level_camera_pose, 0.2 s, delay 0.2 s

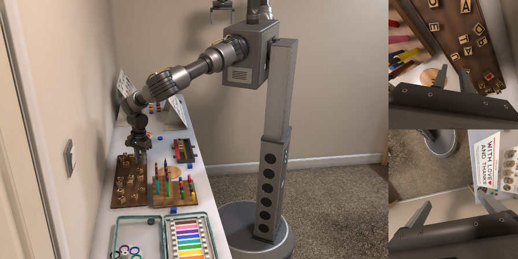R 164 317 2191, 0 100 0, -99 0 -12, 110. L -252 819 1414, 1 100 1, -80 0 59, 29. Base. Camera 1706, 0 42 91, 100 1 0
R541579798500600500401500488110 L437705604501600501420500559029 B500500500

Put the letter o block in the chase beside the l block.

L432712578500600500407500537029
